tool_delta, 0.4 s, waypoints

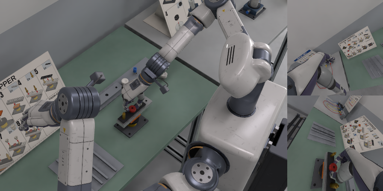R 34 1327 1048, 1 100 0, -92 1 -40, 13, tips 15 27 124, 15 65 125, 6 45 63, -10 43 56, -22 41 51. L -177 887 619, 0 100 0, 87 0 -49, 96, tips 15 12 123, 21 -106 124, 4 -106 125, -13 -107 122, -28 -104 102. Base. Camera 1435, 5 76 64, 100 -6 0

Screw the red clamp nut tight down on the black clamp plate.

R499500501500500555487t504517495i502484495m500499500r500500500l501499501 L500500500 B500500500
